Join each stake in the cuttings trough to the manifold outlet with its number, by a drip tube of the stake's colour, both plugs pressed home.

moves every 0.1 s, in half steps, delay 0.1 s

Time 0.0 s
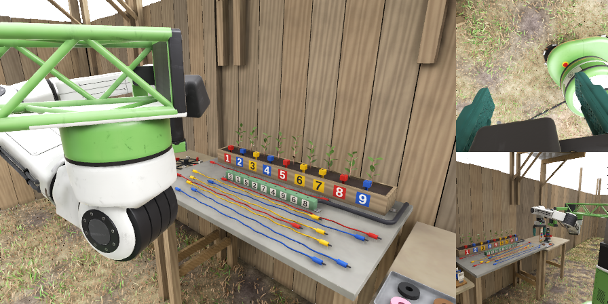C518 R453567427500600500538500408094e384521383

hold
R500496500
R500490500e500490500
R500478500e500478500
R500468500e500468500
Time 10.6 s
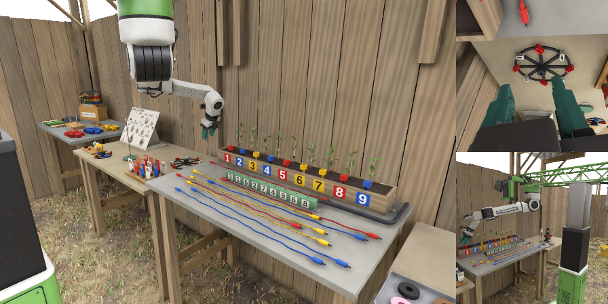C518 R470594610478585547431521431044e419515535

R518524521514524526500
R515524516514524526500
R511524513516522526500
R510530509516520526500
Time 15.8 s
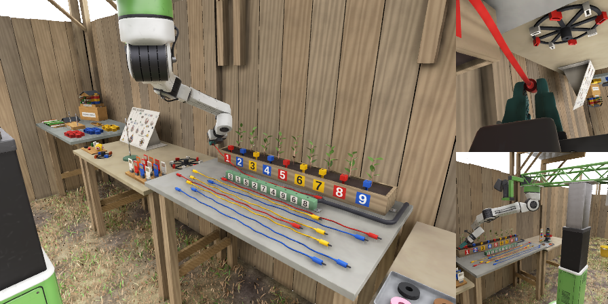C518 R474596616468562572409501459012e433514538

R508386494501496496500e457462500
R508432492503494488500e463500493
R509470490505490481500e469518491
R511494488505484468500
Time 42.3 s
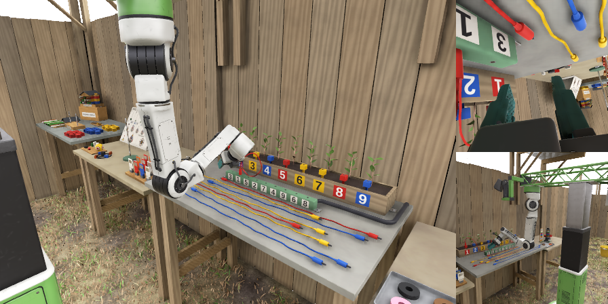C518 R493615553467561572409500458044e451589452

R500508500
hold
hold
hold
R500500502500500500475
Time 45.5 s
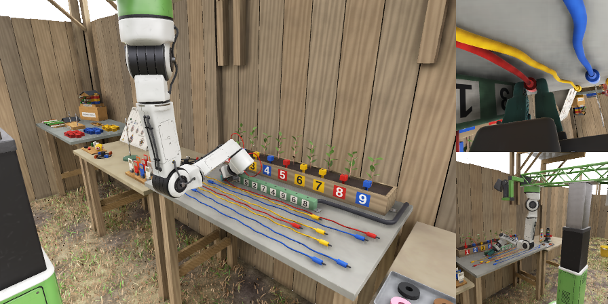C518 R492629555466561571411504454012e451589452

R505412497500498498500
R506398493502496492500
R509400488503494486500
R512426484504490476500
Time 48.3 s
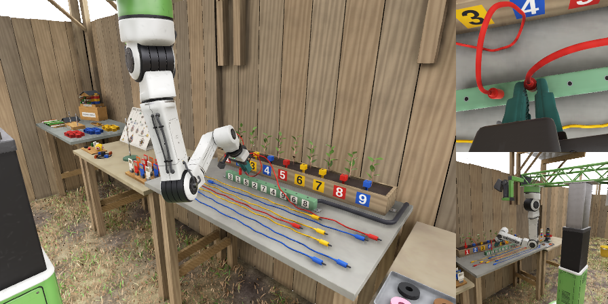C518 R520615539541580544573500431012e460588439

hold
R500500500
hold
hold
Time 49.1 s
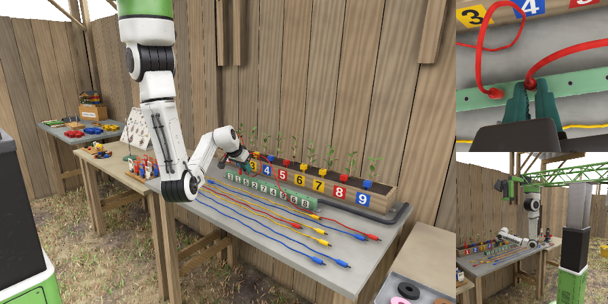C518 R519615539541580544573500431012e460588439

R500506500
R500510498502500499500
R500512498
R500516500
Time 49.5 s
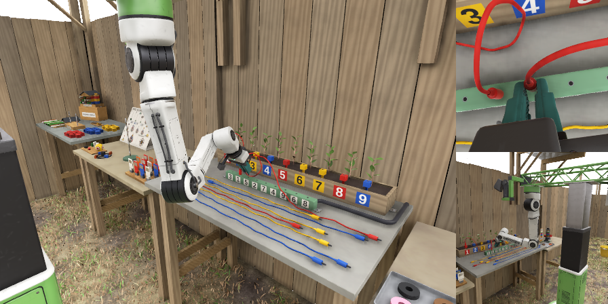C518 R519616539542579545573500431012e461588438

R500518500
R499524498498500500500
R499530496498500501500
R499538496
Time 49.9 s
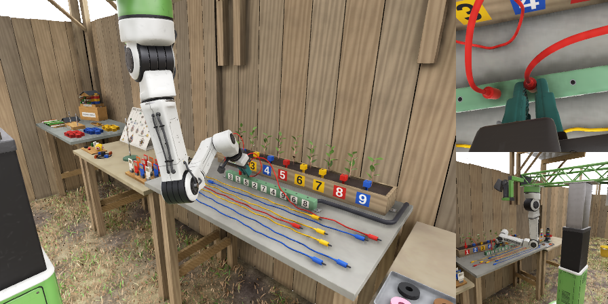C518 R519619539543578546573500431012e461587437

R501540496495500505500
R499542496
R495542497
R497534497
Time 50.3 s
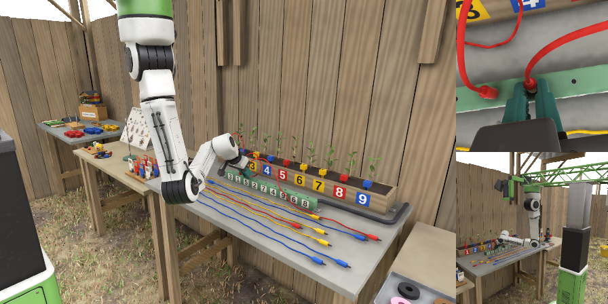C518 R519622539544577547573501431013e462587435

R501534496
R499534496
R499532498
R499514498e499502514
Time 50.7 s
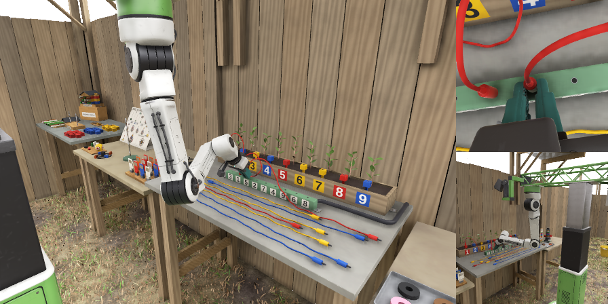C518 R519622539544576547573500431012e462587435

R500498498492500506500e501502515
R500494498
hold
hold
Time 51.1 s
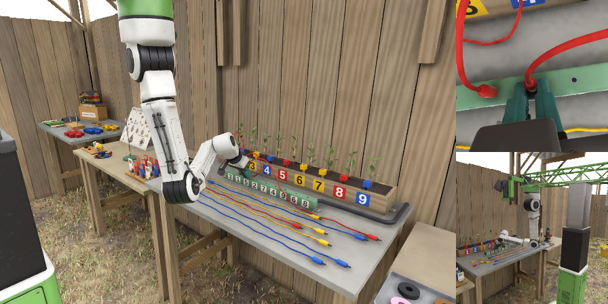C518 R519622539542579544573500432012e462588437

R500494500502500499512
hold
hold
R500494500500502500500
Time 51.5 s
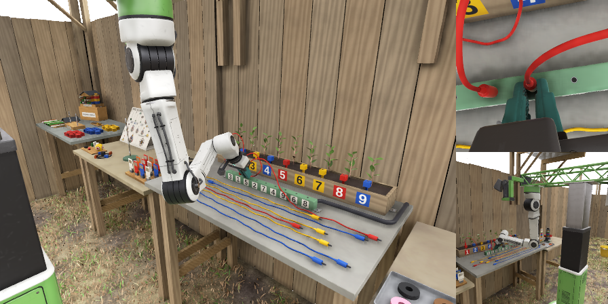C518 R519622539542579545573500432013e462587436

hold
hold
R499500498
R496494493
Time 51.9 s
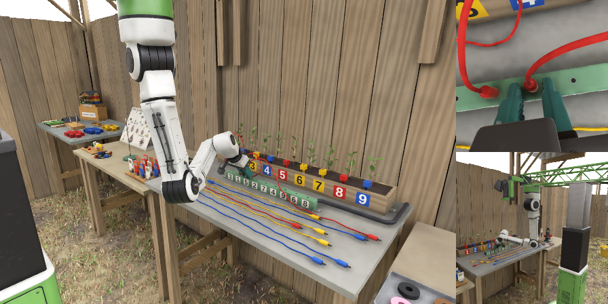C518 R519621539542579544572500431024e462587437

R489486487
R477468476
R468452463
R461438458
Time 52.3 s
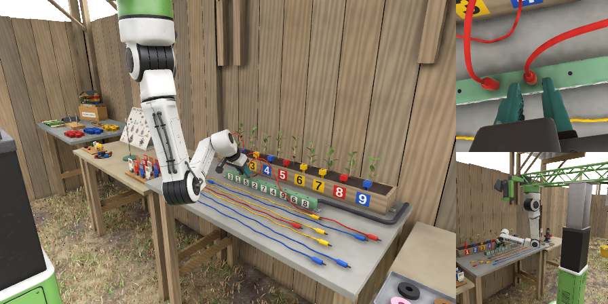C518 R516616535542579544572500431024e464586430

R465430457498498500520e518486457
R482432455493496496500e520488470
R506438450485492492500e521490480
R539452441477488486500e528490488
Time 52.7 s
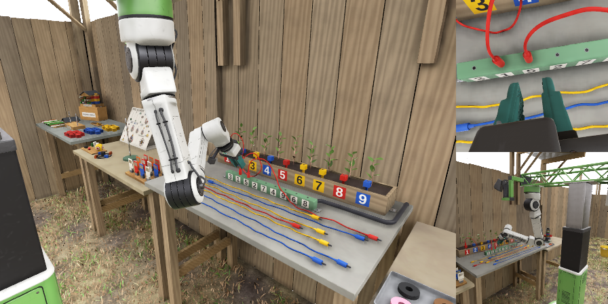C518 R510602526543579543574496433024e468583423

R572462431465482481500e543484485
R601472411452474478500e566470475
R620478395440468475500e586448457
R631486383433464478500e601428440
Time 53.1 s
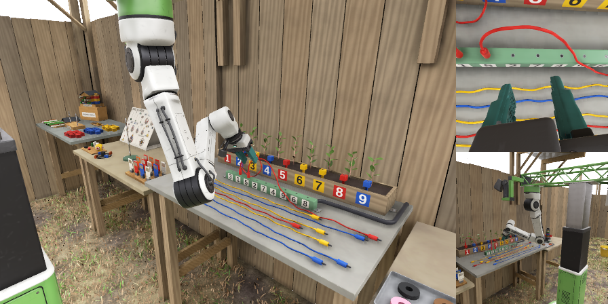C518 R524595512548583530580473446044e476580420

R635490380430464481500e604410434
R638492379429462485500e602396436
R637492381426462491500e581406452
R637492381425464496500e553436476
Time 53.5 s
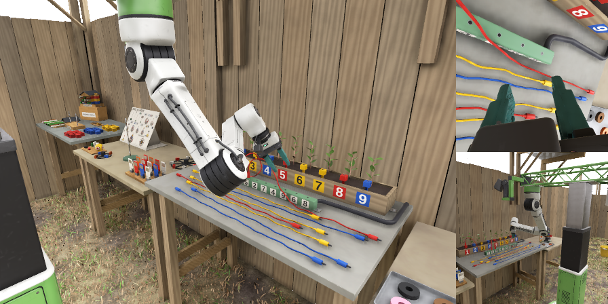C518 R552593487555583501583445490044e498562406

R637494383426466501500e527470498
R635496382426468507500e515494514
R630502385427468511500e517498523
R622524393431472514500e522500530
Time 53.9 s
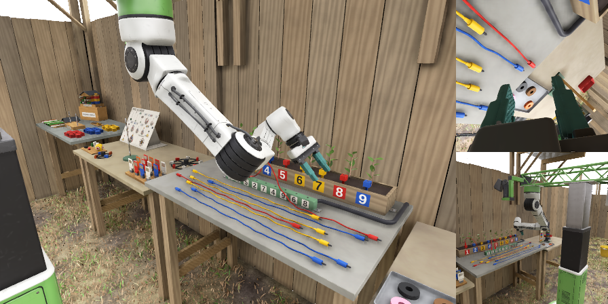C518 R585591459558575468579459545044e507552406

R610548403437476516500e521504540
R586572422449482515500e520504544
R563586443462486512500e521500542
R537590464478492507500e513506540
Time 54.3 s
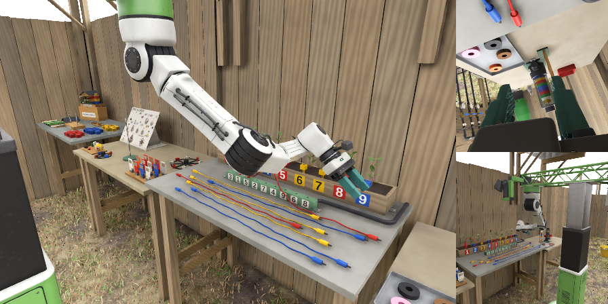C518 R606602440556565448573492568044e513552415

R519584482489496504500e505516538
R503564495496498501500
R498542501
hold
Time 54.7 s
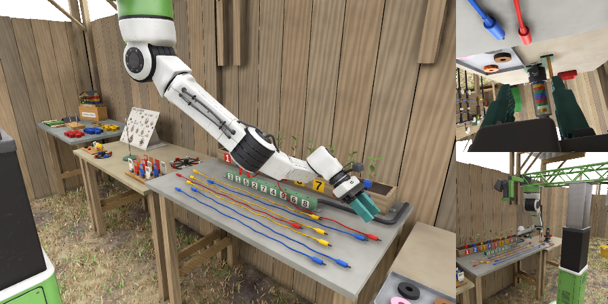C518 R610617436556561444571500570044e513554421

R498508501
hold
hold
hold
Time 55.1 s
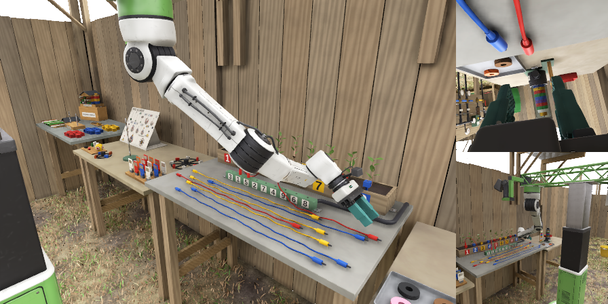C518 R610618436556562444571499570044e513555421

R500502500500500500476
R502508499
R505518497
R507528496
R508534494
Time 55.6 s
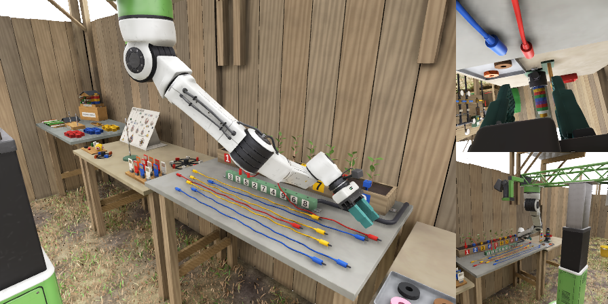C518 R611620436556562444571499570041e513555422

R507534496500498502500
R505534497
R500532498500500500500
R498522500
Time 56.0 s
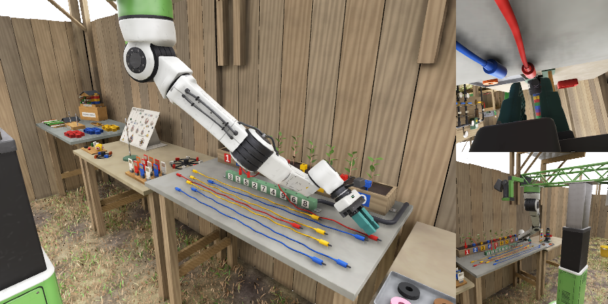C518 R612629435555562444571500571020e514556428

R500512502
hold
R500502500
hold
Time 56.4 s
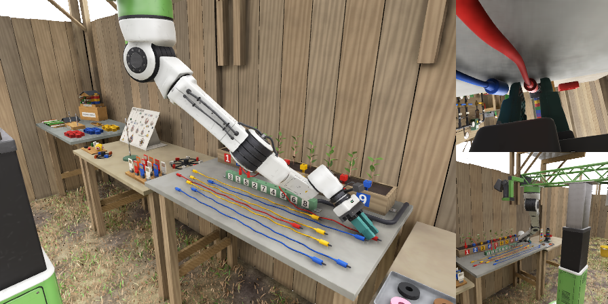C518 R612631435555562444571500570020e514557430

R500500500500500500480
R500498500
hold
hold
hold
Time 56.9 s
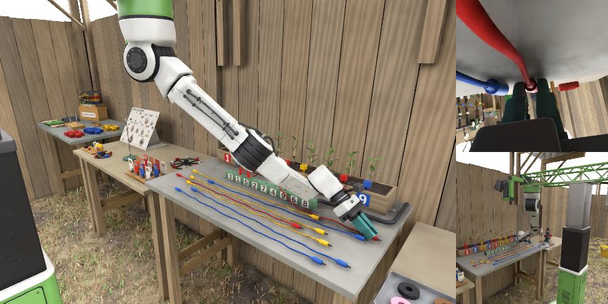C518 R612631435555562444571500570013e514557430

hold
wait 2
R500480500
R497454503e497494470
R491406510e488496454
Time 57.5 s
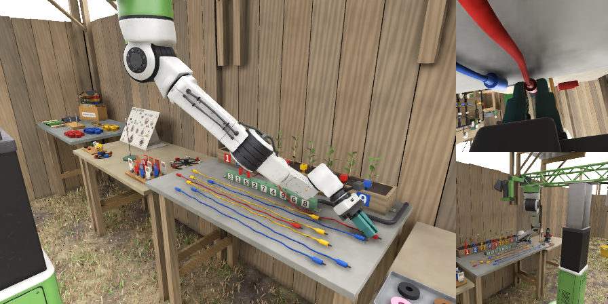C518 R612628435556562444571500571012e514557429

R484364523e489488444
R477336546507502496500e501476451
R468334573514506493500e512474476
R457356601525510490500e515486508
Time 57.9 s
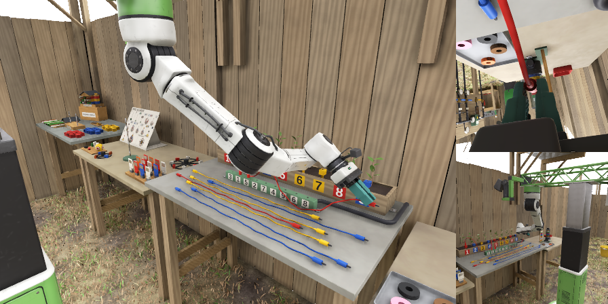C518 R608600442557563447571496570012e512554418

R448388623536514488500e513502534
R438436637549520485500e499524555
R435478645559524483500
R430500646567528485500
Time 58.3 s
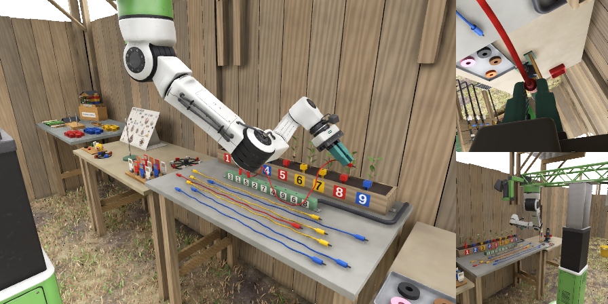C518 R597580468558571460577469556012e514554423

R427504641571530488500
R421506633572532492500
R411506623571534496500
R401506614572536501500
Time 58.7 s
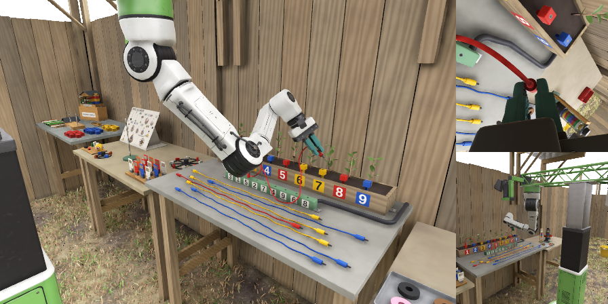C518 R581581497558580486582444515012e508564437

R396506607570536506500e430556551
R402506602569536512500e428550551
R412506600568536516500e436540544
R439508599565534520500e454524536
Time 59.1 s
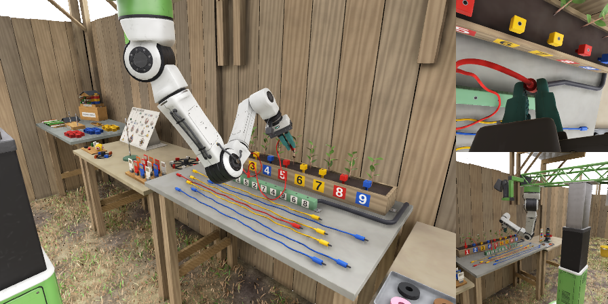C518 R560582520553584514581454465012e494575448

R469514595560532523500e472512530
R499524584550528522500e488504524
R518536572540522520500e498500518
R533542561530516513500e512492511
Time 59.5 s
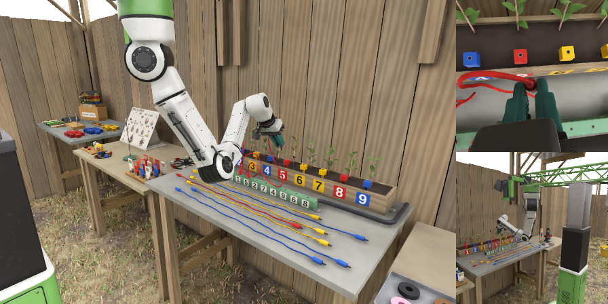C518 R556587541545581538574490433012e488579456

R539544550519510509500e523486508
R536542537509504504500
R529540525
R517528514502500500500
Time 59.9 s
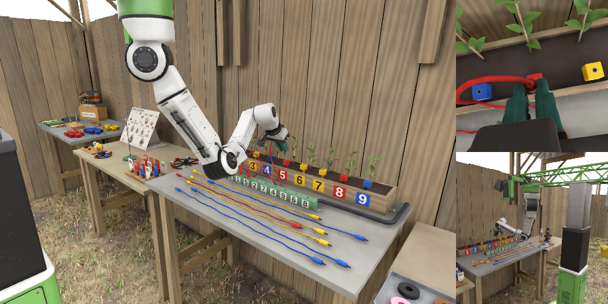C518 R563596550544579543570500429012e492576458

R509516504
hold
hold
hold
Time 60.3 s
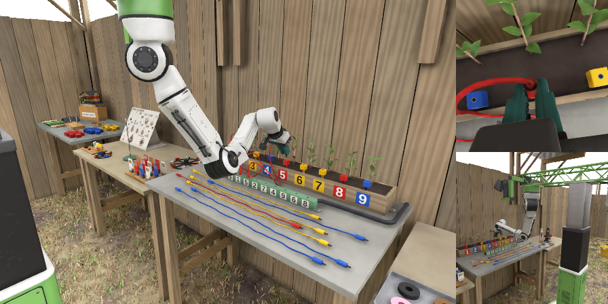C518 R564598550544579543570500429012e492576458

R500502500
R500506500500500498500
R500510500
R500512498
R500514498
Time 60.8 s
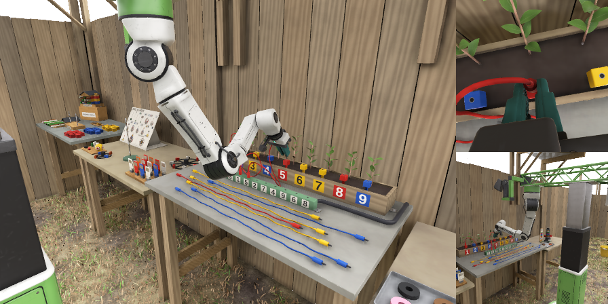C518 R564600550544578544570500429012e492576458

R500518500
R500524500
R499530498
R500538498498500501500
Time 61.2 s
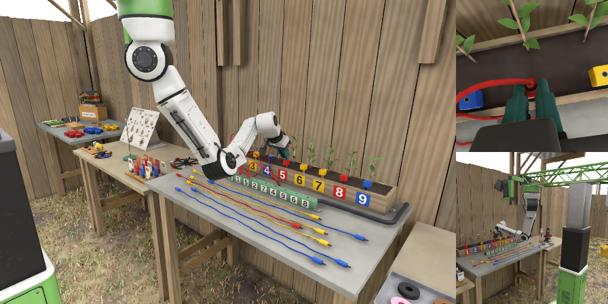C518 R564603550545577545571500429013e490577457

R501540496495500505500e494504507
R497544497
R494544499
R494544499
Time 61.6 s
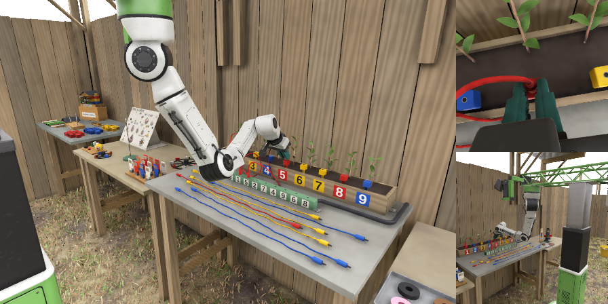C518 R564604550546576546571500429013e488578457

R499538498
R497536497
R497532497
R497516497
R498500500495502505500
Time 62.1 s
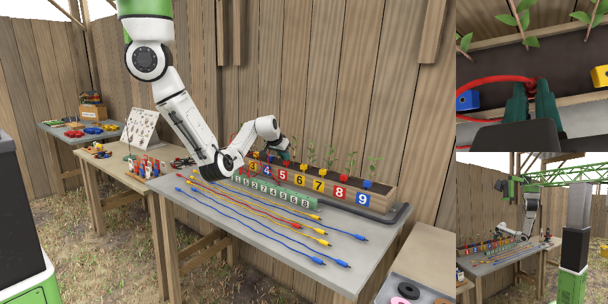C518 R564605550546576545571500429012e488578457

R498496500
hold
hold
R499496498500500500512
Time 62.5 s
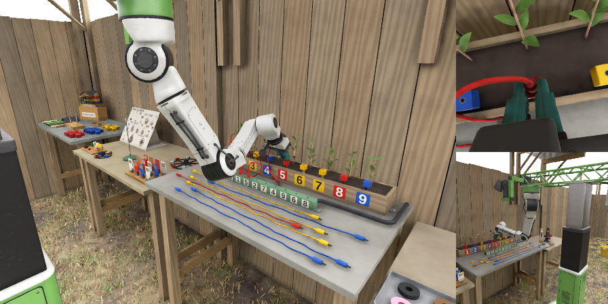C518 R564605550545578543570499429012e490577458

hold
hold
hold
hold
hold
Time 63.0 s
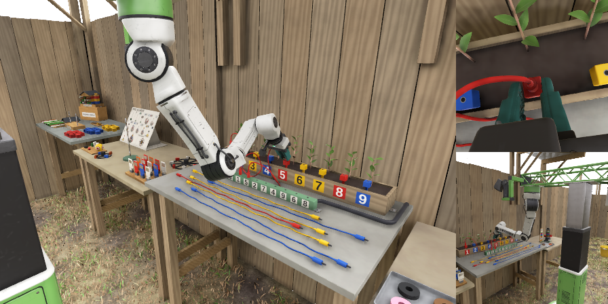C518 R564604550545578544570499429024e490577457

R497496497
R492490492
R480478481
R467460467
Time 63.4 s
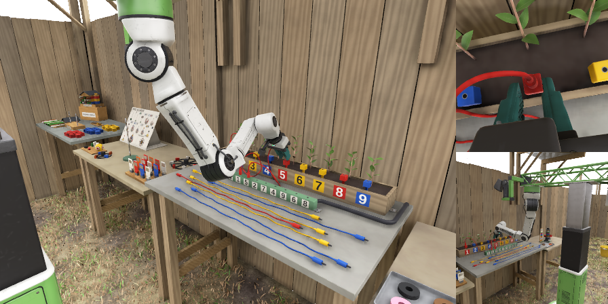C518 R563603549545578543570500429024e489578457

R455446454e461520484
R447442446e454522487
R444440441500500502520e452522486
R447440436e453518489
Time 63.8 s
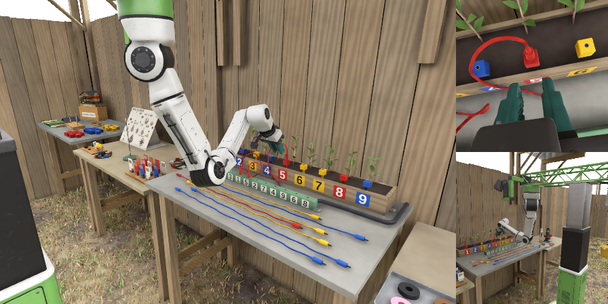C518 R553592539545578544570500429024e481582454

R458452434e455516491
R476470435498500500500
R498484432493496496500
R516492426485492492500
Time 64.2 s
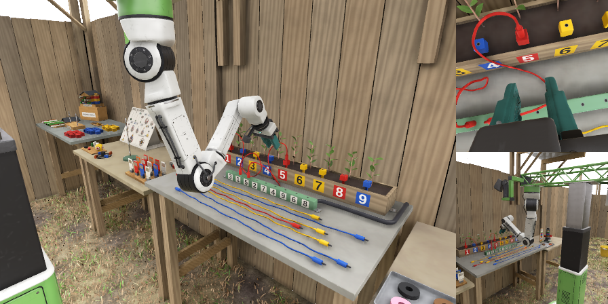C518 R546583525545578543571499429035e472586451

R528496418473484483500
R535498412457472475500e499500487
R539498406438462469500e509498488
R541496407422454467500e521494482
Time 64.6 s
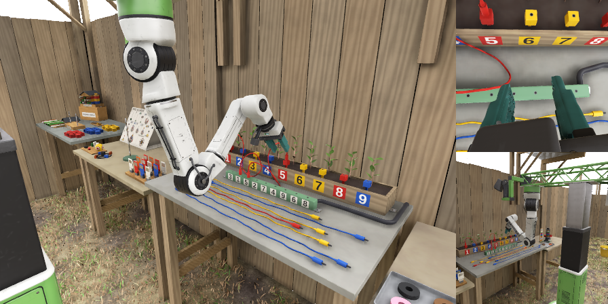C518 R553582505551581528580467450044e470586448

R541494407413448469500e526492475
R543494407409448476500e530490470
R542508409405448486500e524492469
R543528414403450493500
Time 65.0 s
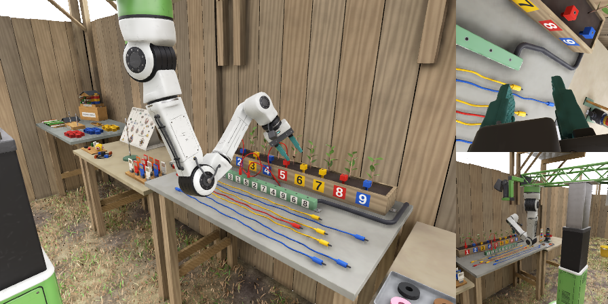C518 R562582486561579496579440514044e475584442

R543554422403452500500
R543576432405456508500
R538590445413462512500e514490468
R533596458426470515500e516490477
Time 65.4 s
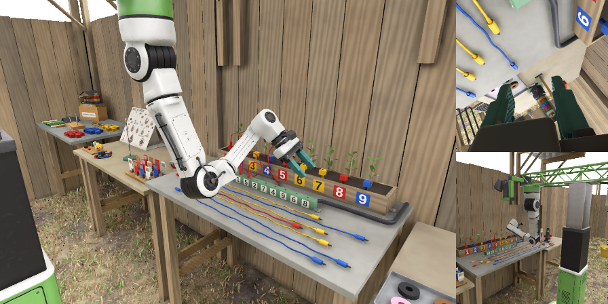C518 R570597471564568464567474570044e478583434

R523596475447478514500e515492487
R516590485467488509500e511496496
R508570494485494505500
R502542499
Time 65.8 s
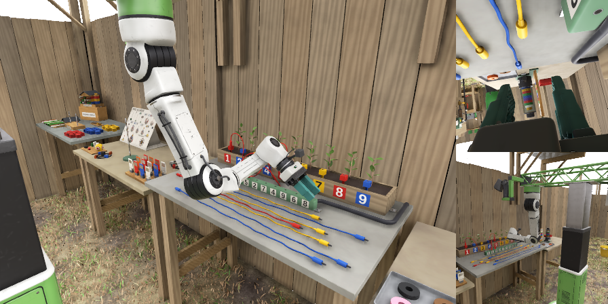C518 R574614467564561453560499580044e480581433

R500520500
hold
hold
R500498500500500500500
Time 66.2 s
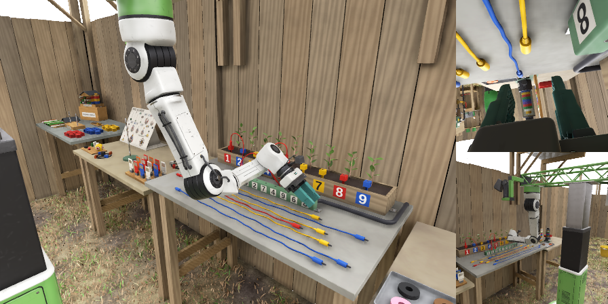C518 R574618467564561453559500581044e480582433

hold
R500500500500500500475
R500504500
R502508499
R505518497
R507528496
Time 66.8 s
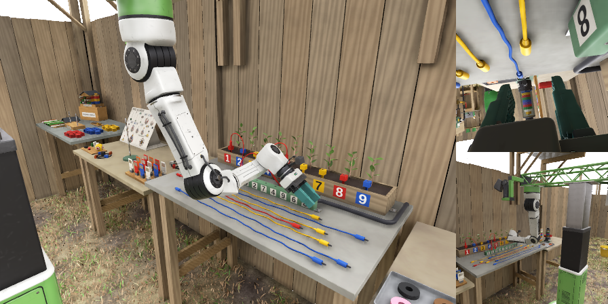C518 R574619467564561453559500581041e480582433

R509536496
R507538497
R504536499
R502532500
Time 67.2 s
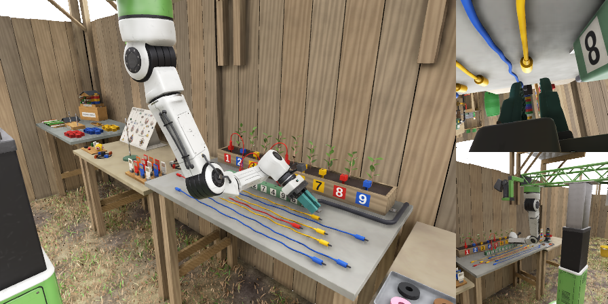C518 R576627466564561453559500581019e482581434

R500522498
R498512500
R498506500
hold
